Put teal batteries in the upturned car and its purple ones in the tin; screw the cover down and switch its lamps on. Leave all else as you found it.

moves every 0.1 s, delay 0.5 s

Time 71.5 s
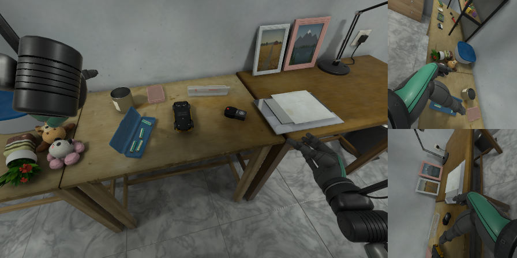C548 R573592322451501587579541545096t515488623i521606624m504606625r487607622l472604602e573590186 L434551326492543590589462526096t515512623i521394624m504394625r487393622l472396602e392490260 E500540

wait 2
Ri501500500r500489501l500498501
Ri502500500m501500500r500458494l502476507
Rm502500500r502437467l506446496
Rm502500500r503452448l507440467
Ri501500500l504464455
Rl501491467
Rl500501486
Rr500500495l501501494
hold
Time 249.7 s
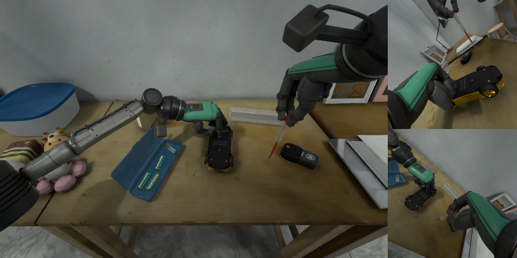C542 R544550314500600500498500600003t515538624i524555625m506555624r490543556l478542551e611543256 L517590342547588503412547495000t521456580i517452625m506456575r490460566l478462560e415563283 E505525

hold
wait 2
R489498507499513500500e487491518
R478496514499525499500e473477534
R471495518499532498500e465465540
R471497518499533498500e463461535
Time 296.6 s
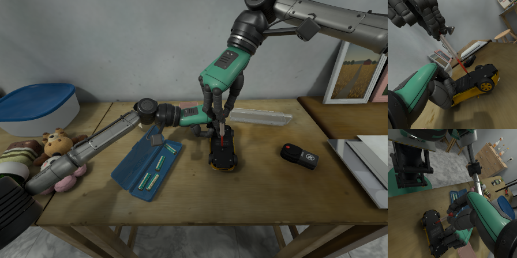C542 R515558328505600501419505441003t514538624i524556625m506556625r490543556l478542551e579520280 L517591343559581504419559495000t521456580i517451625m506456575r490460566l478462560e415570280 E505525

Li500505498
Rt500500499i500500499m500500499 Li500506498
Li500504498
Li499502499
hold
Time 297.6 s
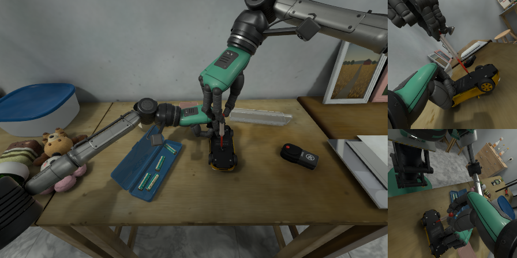C542 R515558328505600501419505441007t514536623i524558625m506558624r490543556l478542551e579520280 L517591343559581504419559495000t521456580i517453624m506456575r490460566l478462560e415570280 E505525

Rt501509497i499495498m500496498r500500497 Li499501500
Rt501508498r500500497l500500498
Rl500500498
R500499500r500501497l500500498
R500498500
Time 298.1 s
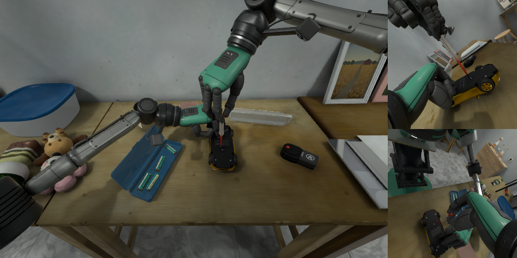C542 R515558328505600501419505441004t515538623i523557625m506557624r490541562l479540556e579520280 L517591343559581504419559495000t521456580i517453624m506456575r490460566l478462560e415570280 E505525

Rr500501498l500501498
R500498500
Li499503499
Rr499501499l500501499
hold
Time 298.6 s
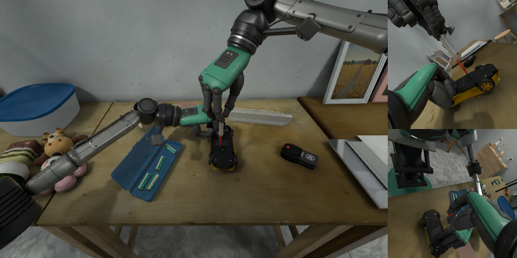C542 R515558328505600501419505441004t515538624i523557625m506557624r490541558l479540553e579520280 L517591343559581504419559495000t521456580i517452625m506456575r490460566l478462560e415570280 E505525

hold
R502499503498500500500
R503499505497500501500
R504499506496500502500
R505500506496500502500
R506500504497499501500
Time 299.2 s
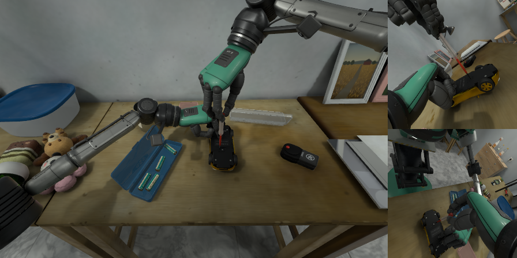C542 R515557328505600501419505441004t515538624i523557625m506557624r490543556l478542551e579519280 L517591343559581504419559495000t521456580i517452625m506456575r490460566l478462560e415570280 E505525

R505501502499498500500
hold
hold
R501500500
hold
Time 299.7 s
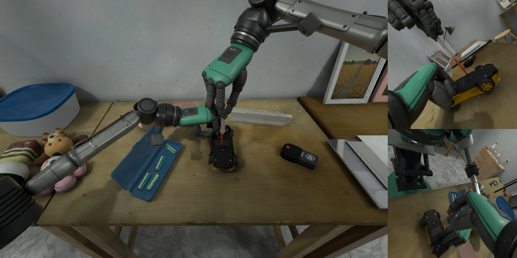C542 R516557331503600495419499441004t515538624i523557625m506557624r490543556l478542551e576521281 L517591343559581504419559495000t521456580i517452625m506456575r490460566l478462560e415570280 E505525

hold
hold
R499500500500503500500e503496498 Li500503499
R499499500500505501500
R499499500500505501500
hold
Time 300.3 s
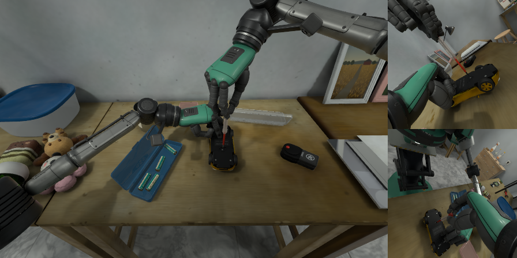C542 R518557331503600495420500440004t515538624i523557625m506557624r490543556l478542551e576521281 L517591343559581504419559495000t521456580i517452625m506456575r490460566l478462560e415570280 E505525

Rt500508497i500495498m500497499
hold
hold
R501500500
hold
R501500500
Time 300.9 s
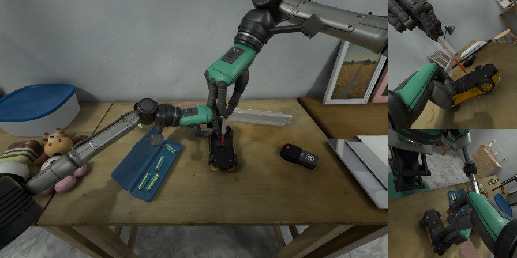C542 R517557331502600495417499445004t515538624i523557625m506557624r490543556l478542551e578520281 L517591343559581504419559495000t521456580i517452625m506456575r490460566l478462560e415570280 E505525

hold
R500501500
R500502500
R500502500
hold
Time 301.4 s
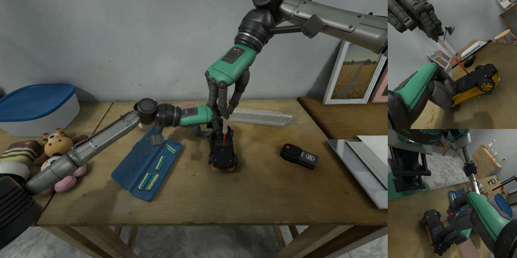C542 R517557331502600495417499445004t515538623i524556625m507558625r490543556l478542551e578520281 L517591343559581504419559495000t521456580i517452625m506456575r490460566l478462560e415570280 E505525

R500501500t502508498
hold
hold
hold
R500498500t501511496i498493498m499495498
hold
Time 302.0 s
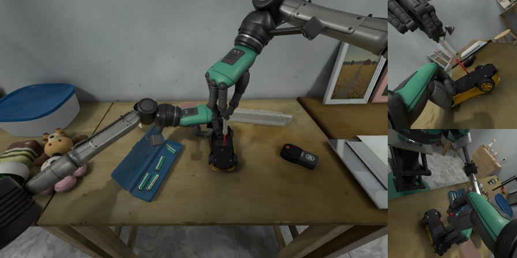C542 R517558331502600495417499444004t515538623i524556625m507558625r490543556l478542551e578521281 L517591343559581504419559495000t521456580i517452625m506456575r490460566l478462560e415570280 E505525

R500497500t502512496
R500497500m500495498
hold
hold
hold
